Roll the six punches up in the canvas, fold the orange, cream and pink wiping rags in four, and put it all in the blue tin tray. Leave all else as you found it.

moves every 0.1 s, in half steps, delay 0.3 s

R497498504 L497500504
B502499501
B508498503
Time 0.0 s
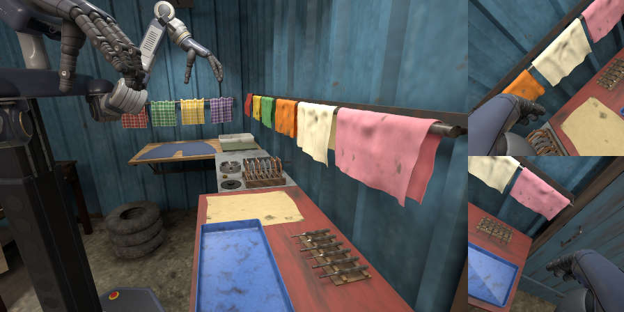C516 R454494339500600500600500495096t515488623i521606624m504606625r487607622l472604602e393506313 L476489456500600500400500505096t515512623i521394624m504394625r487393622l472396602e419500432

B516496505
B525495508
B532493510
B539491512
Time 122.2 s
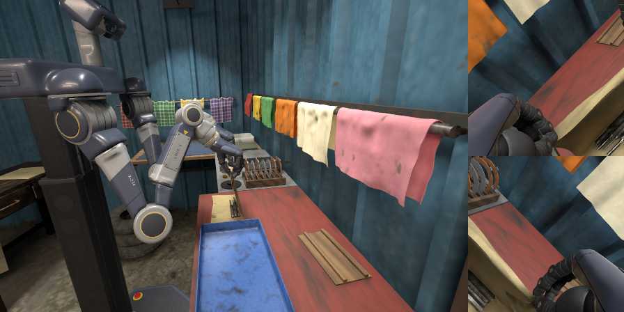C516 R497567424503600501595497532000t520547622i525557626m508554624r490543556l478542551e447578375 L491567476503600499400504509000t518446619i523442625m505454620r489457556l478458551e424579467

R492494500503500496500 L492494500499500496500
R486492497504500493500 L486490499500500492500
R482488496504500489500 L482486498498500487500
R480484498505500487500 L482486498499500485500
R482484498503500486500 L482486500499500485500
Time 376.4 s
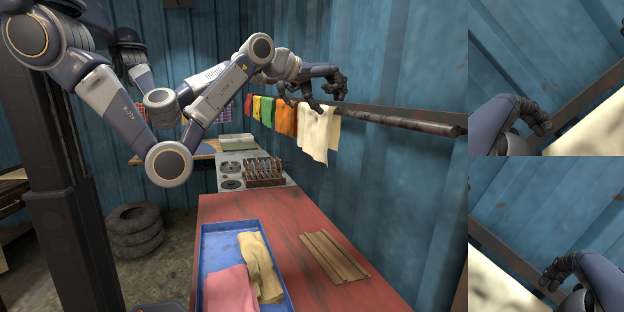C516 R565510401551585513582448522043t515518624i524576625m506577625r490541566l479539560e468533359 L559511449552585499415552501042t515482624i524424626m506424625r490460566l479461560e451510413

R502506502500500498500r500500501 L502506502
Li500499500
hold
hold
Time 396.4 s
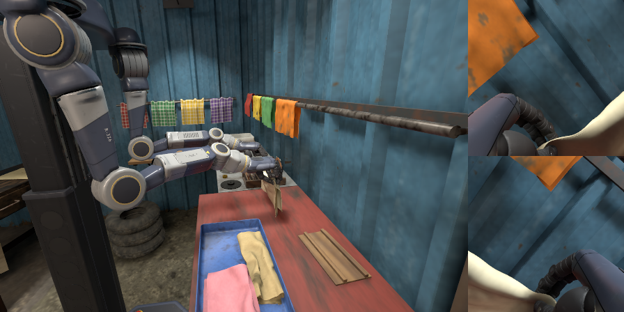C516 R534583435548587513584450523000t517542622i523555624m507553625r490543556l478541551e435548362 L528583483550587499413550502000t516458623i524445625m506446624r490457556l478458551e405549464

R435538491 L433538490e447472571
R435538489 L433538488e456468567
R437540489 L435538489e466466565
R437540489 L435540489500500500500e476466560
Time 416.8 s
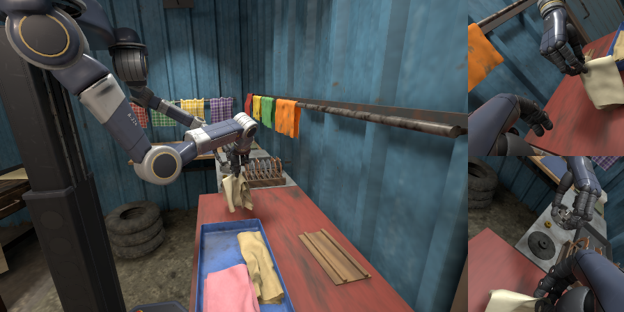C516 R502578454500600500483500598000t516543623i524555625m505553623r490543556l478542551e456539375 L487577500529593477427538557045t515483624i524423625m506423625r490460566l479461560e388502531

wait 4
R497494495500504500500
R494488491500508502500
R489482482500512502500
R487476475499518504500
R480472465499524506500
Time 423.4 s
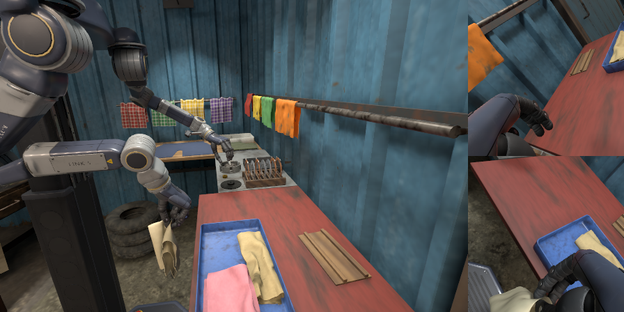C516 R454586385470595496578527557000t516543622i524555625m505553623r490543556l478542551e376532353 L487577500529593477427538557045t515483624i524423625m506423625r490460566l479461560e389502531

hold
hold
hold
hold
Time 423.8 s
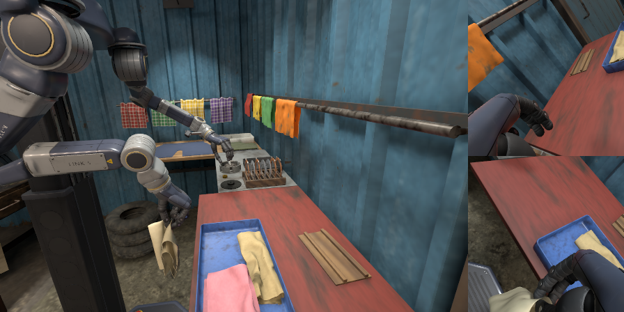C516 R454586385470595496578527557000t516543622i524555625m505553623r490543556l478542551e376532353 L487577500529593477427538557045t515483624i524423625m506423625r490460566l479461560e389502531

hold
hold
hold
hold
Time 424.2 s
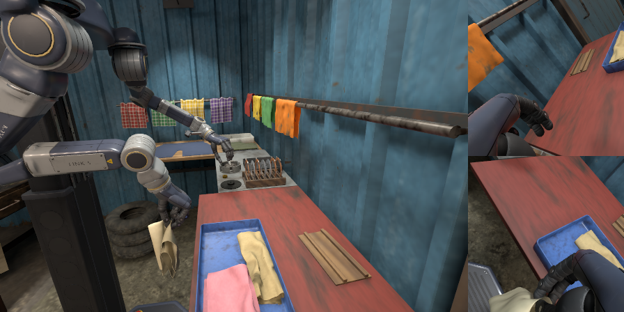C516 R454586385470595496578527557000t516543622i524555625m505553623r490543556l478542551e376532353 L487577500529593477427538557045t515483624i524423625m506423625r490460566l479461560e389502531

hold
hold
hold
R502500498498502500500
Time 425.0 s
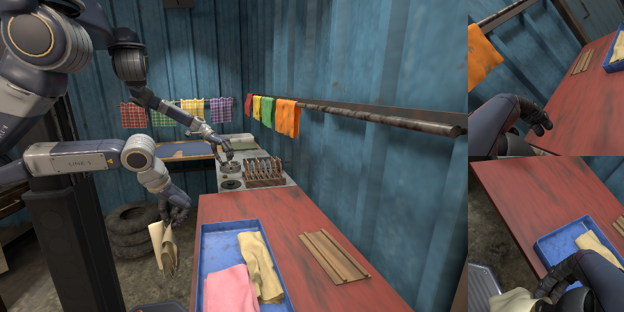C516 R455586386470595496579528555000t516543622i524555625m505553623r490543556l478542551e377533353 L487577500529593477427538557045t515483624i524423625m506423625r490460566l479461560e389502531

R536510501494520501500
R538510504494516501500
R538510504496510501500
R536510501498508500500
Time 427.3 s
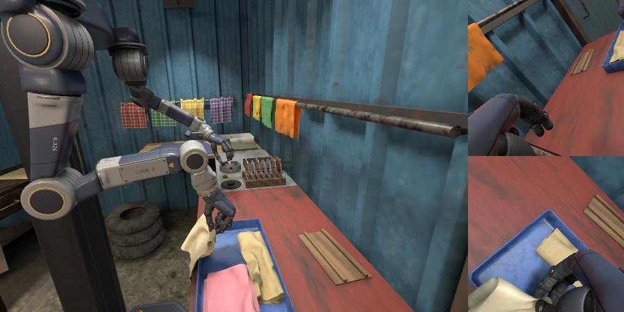C516 R484594389466594496589533532000t516544622i524555625m505553623r490543556l478542551e406547358 L487577500529593477427538557045t515483624i524423625m506423625r490460566l479461560e389502531

R532508502497506504500
R534510503497508504500
R536510503497508504500
R534512503497508504500
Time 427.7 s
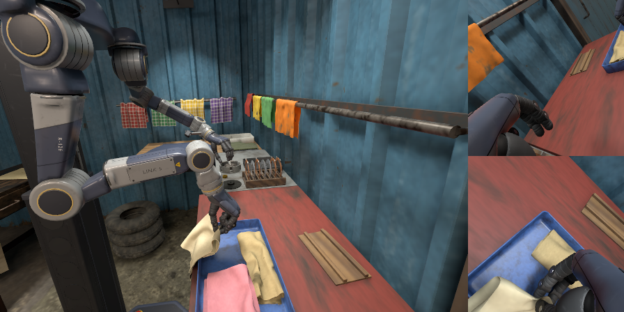C516 R489595390464593495589536529000t516544622i524555625m505553623r490543556l478542551e413548358 L487577500529593477427538557045t515483624i524423625m506423625r490460566l479461560e389502531

R530520502496508507500
R524528501494508509500
R516530499496508507500
R509528498497506505500
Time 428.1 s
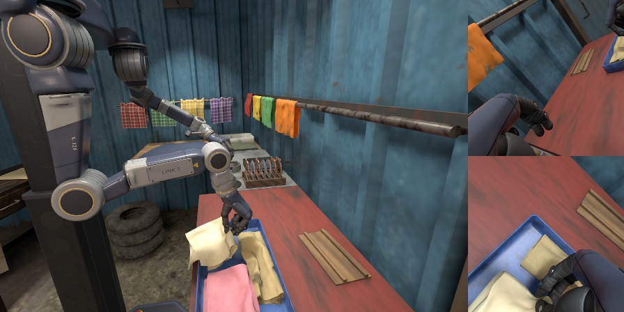C516 R497598391460592495589540522000t516544622i524555625m505553623r490543556l478542551e423549359 L487577500529593477427538557045t515483624i524423625m506423625r490460566l479461560e388502531

R504520499497504504500
R500512498499502504500
hold
hold
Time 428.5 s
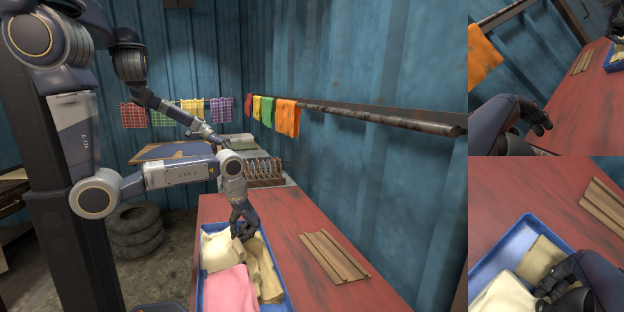C516 R500603391455589494588545517000t516544622i524555625m505553623r490543556l478542551e428549360 L487577500529593477427537557045t515483624i524423625m506423625r490460566l479461560e388502531

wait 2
R500500500
R504498499
R508496500
R512494500498502500500
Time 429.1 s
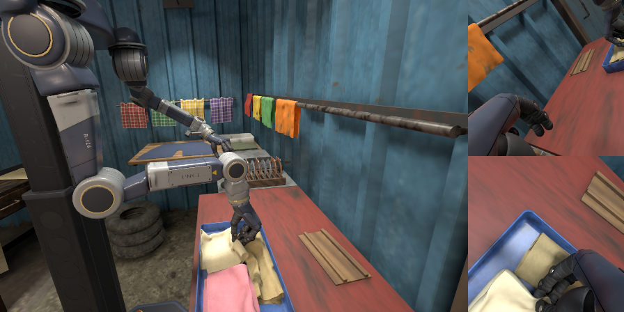C516 R500605391453588494587547516000t516544622i524555625m505553623r490543556l478542551e429548360 L487577500529593477427538557045t515483624i524423625m506423625r490460566l479461560e388502531

R514494501
R515494499
R511496498
R506496499500502498500
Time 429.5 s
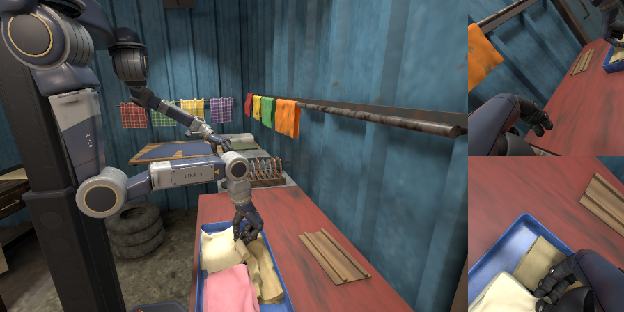C516 R502604391453588494587547515000t516544622i524555625m505553623r490543556l478542551e431548360 L487577500529593477427538557045t515483624i524423625m506423625r490460566l479461560e388502531

hold
hold
hold
hold
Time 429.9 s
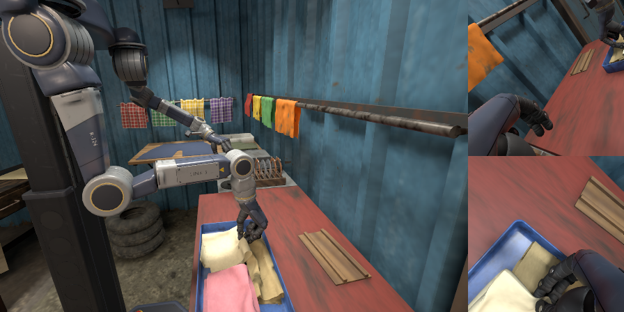C516 R505604391454588494587547514000t516544622i524555625m505553623r490543556l478542551e434548360 L487577500529593477427537557045t515483624i524423625m506423625r490460566l479461560e388502531

R500500498
R502498498
R508496500
R510496500
R508496500
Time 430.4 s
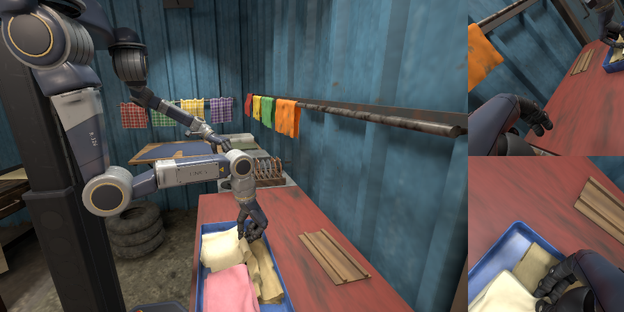C516 R505604392454589494587546514000t516544622i524555625m505553623r490543556l478542551e434548360 L487577500529593477427538557045t515483624i524423625m506423625r490460566l479461560e388502531

R506496499
hold
hold
hold
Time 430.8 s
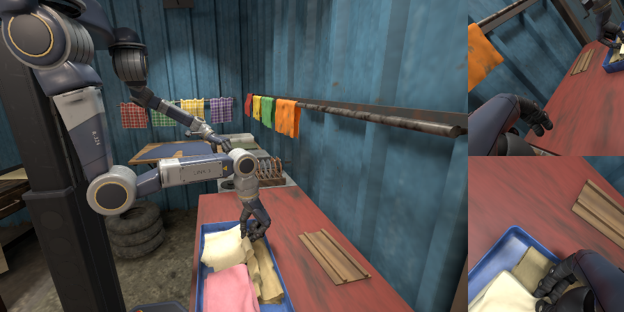C516 R507603392454589494587546514000t516544622i524555625m505553623r490543556l478542551e436548361 L487577500529593477427537557045t515483624i524423625m506423625r490460566l479461560e388502531

hold
R500498498
R505498497
R511496498
R512494500500500498500
R510494500
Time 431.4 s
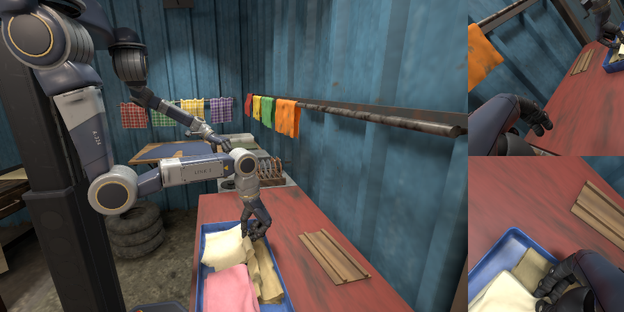C516 R508603392454589494587546514000t516544622i524555625m505553623r490543556l478542551e436547361 L487577500529593477427538557045t515483624i524423625m506423625r490460566l479461560e388502531

R506496499500500498500
R502498498
hold
hold
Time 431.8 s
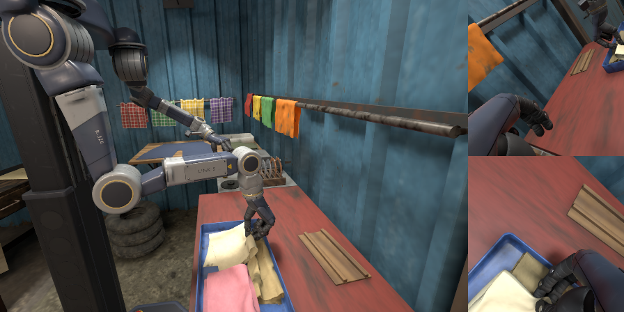C516 R510602392455589494588546514000t516544622i524555625m505553623r490543556l478542551e438547361 L487577500529593477427537557045t515483624i524423625m506423625r490460566l479461560e388502531

hold
R496492497
R493484496500500498500
R484470497501498496500
R478458496501496496500
R473448494501492496500
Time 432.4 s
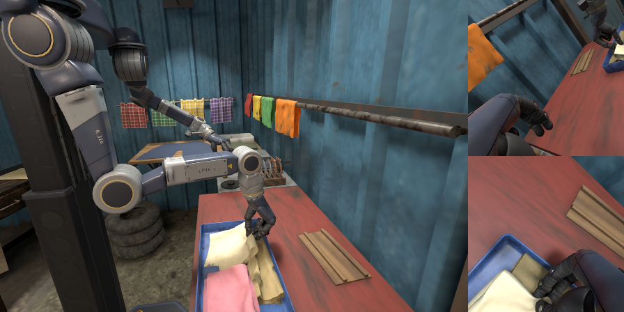C516 R511601392455589494588545514000t516544622i524555625m505553623r490543556l478542551e439547361 L487577500529593477427538557045t515483624i524423625m506423625r490460566l479461560e388502531

R466442495501490494500
R462442496499488494500
R462444494499484494500
R460446494502478492500
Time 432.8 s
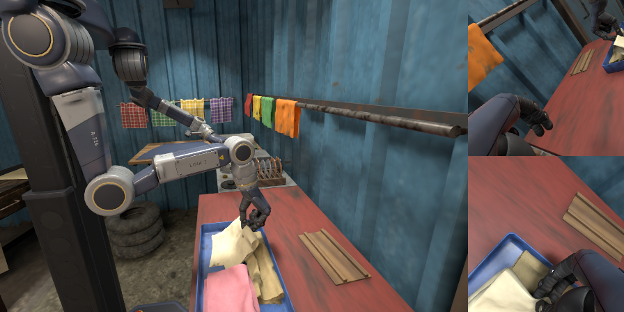C516 R507593392458591493589542517000t516544622i524555625m505553623r490543556l478542551e434548360 L487577500529593477427538557045t515483624i524423625m506423625r490460566l479461560e388502531

R460450496502474492500
R464456495501470494500
R470462496503468495500
R474468497505468497500
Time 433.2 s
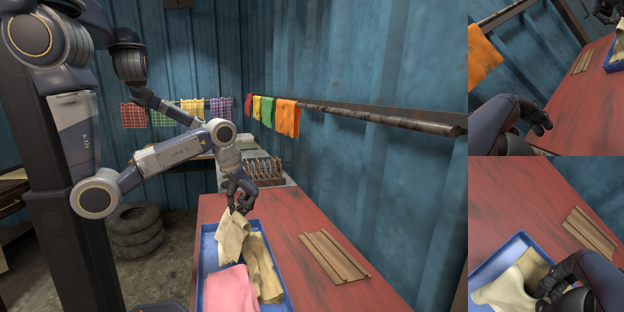C516 R498579391466593488588536531000t516544622i524555625m505553623r490543556l478542551e425549359 L487577500529593477427538557045t515483624i524423625m506423625r490460566l479461560e388502531

R476474495505466497500
R476478495503466496500
R476478497502468498500
R478480498504468499500
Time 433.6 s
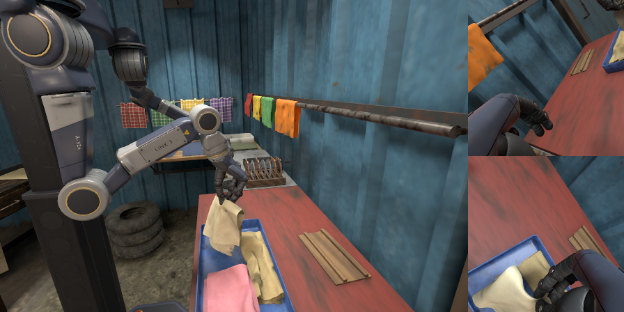C516 R492572390473595483581532549000t516544622i524555625m505553623r490543556l478542551e422549359 L487577500529593477427538557045t515483624i524423625m506423625r490460566l479461560e388502531

R478484496502466498500
R476486495502466498500
R476490495502468498500
R476492495502468498500
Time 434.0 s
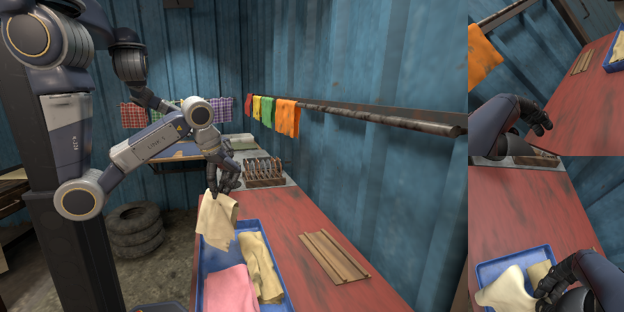C516 R487567390481596479564528571000t516544622i524555625m505553623r490543556l478542551e420549359 L487577500529593477427538557045t515483624i524423625m506423625r490460566l479461560e388502531

R476494495502466498500
R476496495500466500500
R475498495500468500500
R474500497500468500500
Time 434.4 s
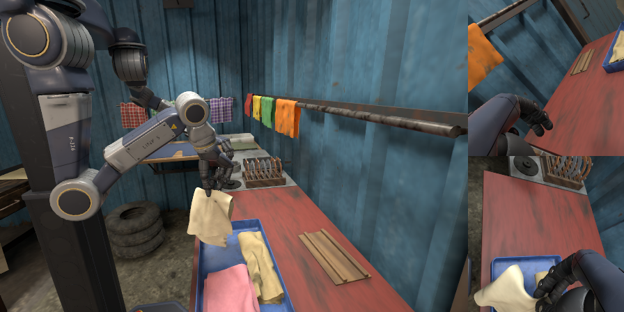C516 R483565389487596477547526584000t516544622i524555625m505553623r490543556l478542551e418549359 L487577500529593477427538557045t515483624i524423625m506423625r490460566l479461560e388502531

R475500495500466500500
R475500495500466500500
R475500495500468500500
R475500495500466500500
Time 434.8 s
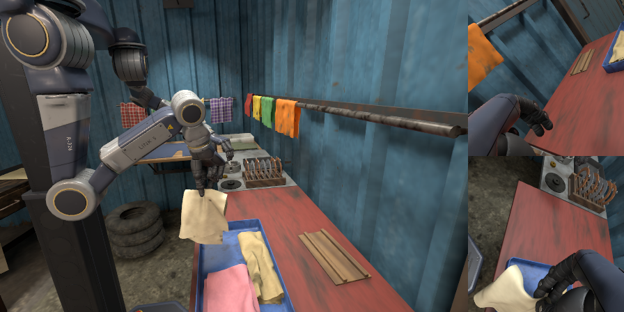C516 R478564389495597474522526594000t515544622i524555625m505553623r490543556l478542551e416549359 L487577500529593477427538557045t515483624i524423625m506423625r490460566l479461560e389502531

R476500495500468500500
R484500497500482502500
R494500499500494502500
R498500498
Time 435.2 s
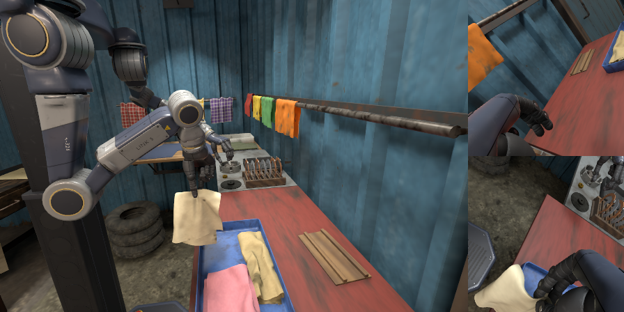C516 R473565388502597474497526596000t515544622i524555625m505553623r490543556l478542551e415548359 L487577500529593477427538557045t515483624i524423625m506423625r490460566l479461560e389502531

hold
hold
hold
hold
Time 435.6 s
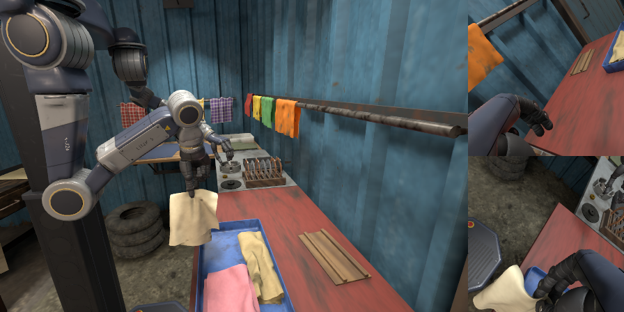C516 R472565388503596474491526596000t515544622i524554625m505553623r490543556l478542551e415548359 L487577500529593477427538557045t515483624i524423625m506423625r490460566l479461560e389502531

hold
hold
hold
hold
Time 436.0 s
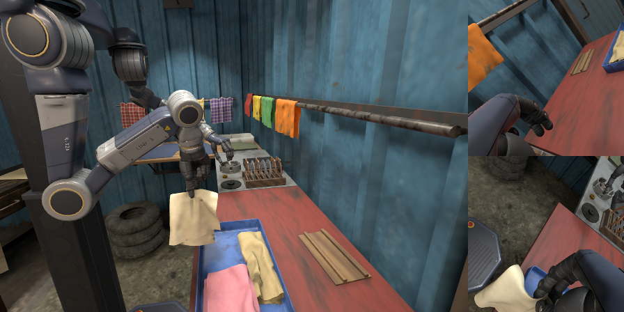C516 R472565388503596474491526596000t515544622i524554625m505553623r490543556l478542551e415548359 L487577500529593477427538557045t515483624i524423625m506423625r490460566l479461560e389502531

hold
Re502502492
hold
hold
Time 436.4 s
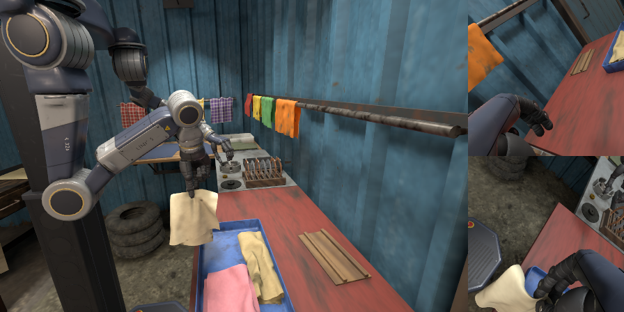C516 R472565388503596474492526596000t515544622i524554625m505553623r490543556l478542551e415548359 L487577500529593477427538557045t515483624i524423625m506423625r490460566l479461560e389502531

hold
hold
Re502500492
hold
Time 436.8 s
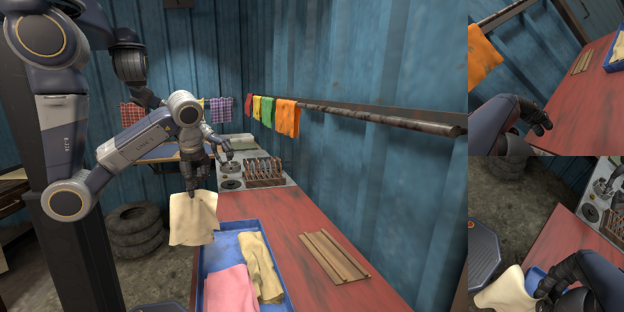C516 R472565388503596474491526596000t515544622i524554625m505553623r490543556l478542551e415549358 L487577500529593477427538557045t515483624i524423625m506423625r490460566l479461560e389502531

R498500498
hold
Re502500490
hold
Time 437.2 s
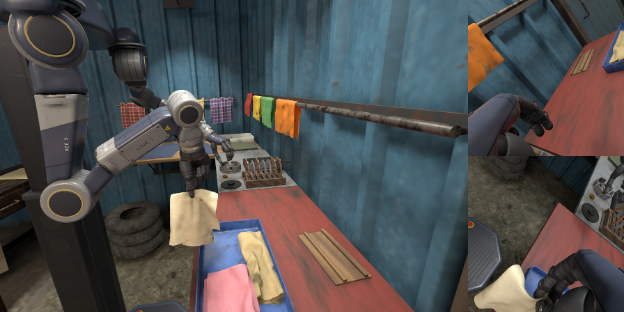C516 R472565388503597474491526596000t515544622i524554625m505553623r490543556l478542551e415548357 L487577500529593477427538557045t515483624i524423625m506423625r490460566l479461560e389502531

hold
R489498496500486498500e504500482
R478500496500472500500e502500480
R475500495500466500500e502498482
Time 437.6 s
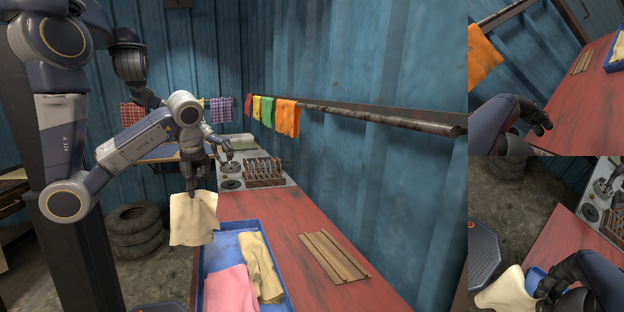C516 R472565388503596474491526596000t515544622i524554625m505553623r490543556l478542551e416548356 L487577500529593477427538557045t515483624i524423625m506423625r490460566l479461560e389502531

R475500495500466500500e503496474
R475500495500466500500e510494459
R476500495500466500500e515494456
R479500494500466500500e517492458
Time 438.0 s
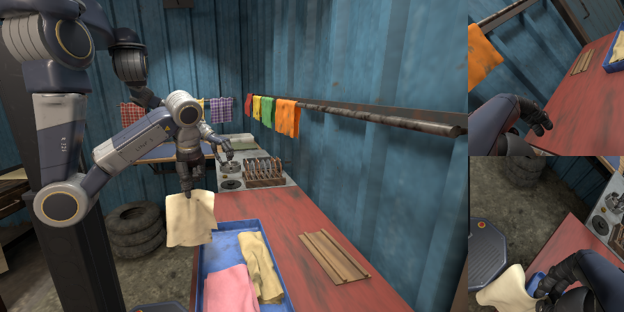C516 R469565387507596475476526593000t515544622i524554625m505553623r490543556l478542551e416548352 L487577500529593477427538557045t515483624i524423625m506423625r490460566l479461560e388502531

R477500493500466502500e516492460
R476502495500468502500e516490462
R476502495500468500500e515490464
R478500496500466500500e517490469
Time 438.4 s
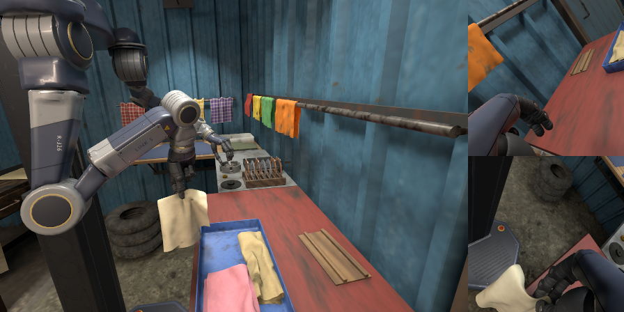C516 R463565387514596478450527582000t515544622i524554625m505553623r490543556l478542551e420546341 L487577500529593477427537557045t515483624i524423625m506423625r490460566l479461560e389502531

R479500494500466500500e518490471
R479502494500466502500e520490471
R478502496500468502500e521490476
R480502496500468500500e521490478
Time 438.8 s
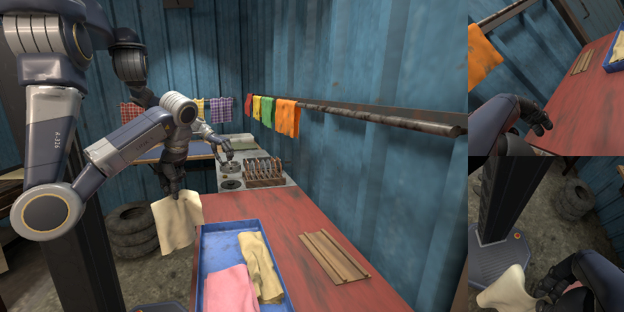C516 R460565386519596481433527569000t515544622i524554625m505553623r490543556l478542551e423544335 L487577500529593477427538557045t515483624i524423625m506423625r490460566l479461560e389502531

R483502494502466500500e523490478
R485502495502466502500e524490482
R487504495500468500500e523490486
R487508495500468500500e519490487
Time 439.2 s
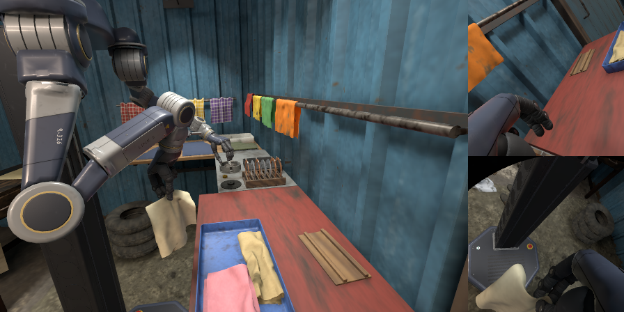C516 R455566386523596487416527547000t515544622i524554625m505553623r490543556l478542551e428541328 L487577500529593477427538557045t515483624i524423625m506423625r490460566l479461560e388502531

R487512495500466500500e512494492
R487516493500466500500e505496495
R489518494500468500500e503498496
R491522496500468500500e502500498
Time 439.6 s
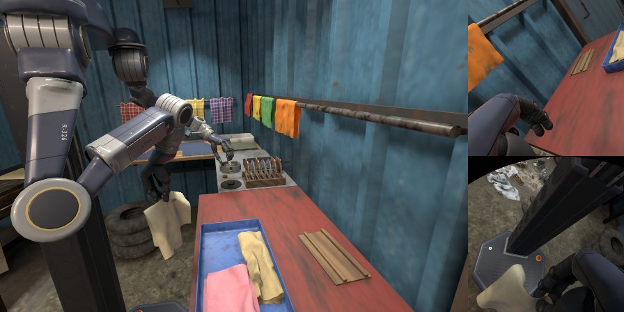C516 R453567385525597492407526527000t515544622i524554625m505553623r490543556l478542551e432540325 L487577500529593477427537557045t515483624i524423625m506423625r490460566l479461560e388502531

R490526498500466500500e502500502
R490532498500466502500e500498498
R491538496500468500500e499498496
R493544494500470500500e495500497
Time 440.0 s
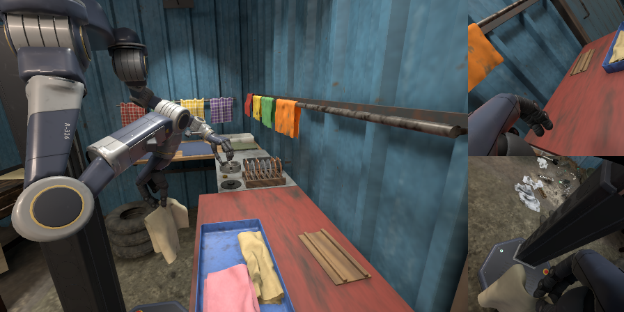C516 R450572385526597500403526500000t515544622i524554625m505553623r490543556l478542551e433539325 L487577500529593477427538557045t515483624i524423625m506423625r490460566l479461560e388502531

R495544495500476500500e492502500
R496532497500484500500e489502502
R498520500500492500500e491502504
R498510500e495502503
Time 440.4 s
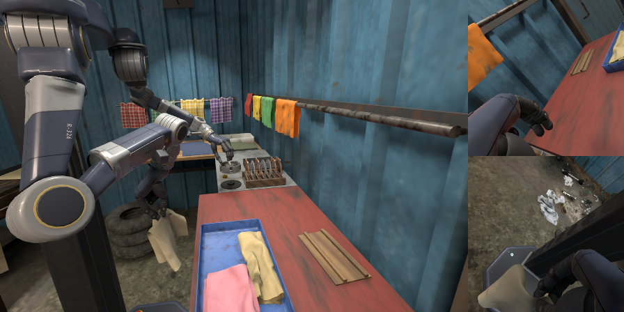C516 R449579385525597505406526479000t515544622i524554625m505553623r490543556l478542551e432539324 L487577500529593477427538557045t515483624i524423625m506423625r490460566l479461560e388502531

Re498502500
R498498498
hold
hold
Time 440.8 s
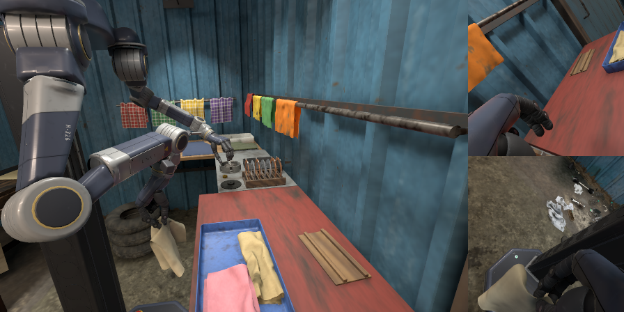C516 R449585385525597507408526472000t515544622i524554625m505553623r490543556l478542551e431539324 L487577500529593477427537557045t515483624i524423625m506423625r490460566l479461560e389502531

hold
hold
hold
hold
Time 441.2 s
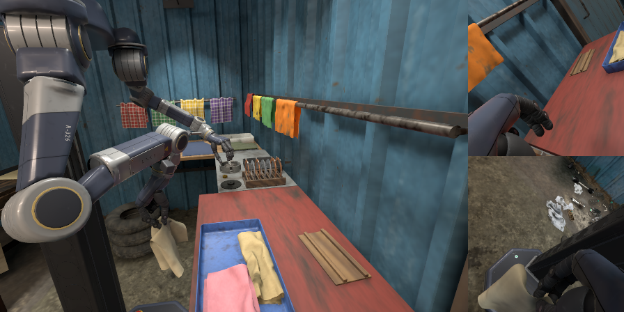C516 R449585385525597507408526472000t515544622i524554625m505553623r490543556l478542551e431539324 L487577500529593477427538557045t515483624i524423625m506423625r490460566l479461560e388502531

hold
hold
hold
hold
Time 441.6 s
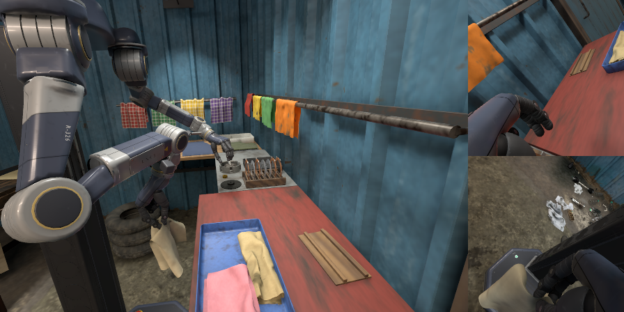C516 R449585385525597507408526472000t515544622i524554625m505553623r490543556l478542551e431539324 L487577500529593477427538557045t515483624i524423625m506423625r490460566l479461560e388502531

hold
hold
hold
hold
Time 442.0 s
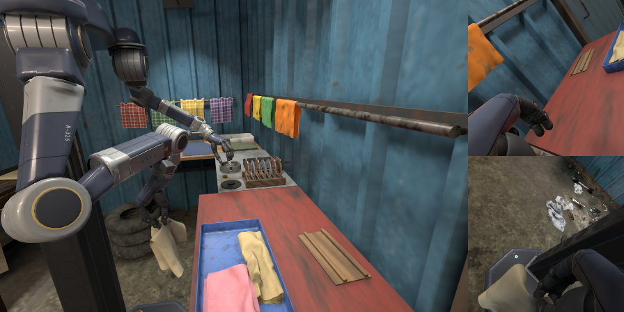C516 R449585385525597507408526472000t515544622i524554625m505553623r490543556l478542551e431539324 L487577500529593477427538557045t515483624i524423625m506423625r490460566l479461560e388502531

hold
hold
hold
R500502498500500498500
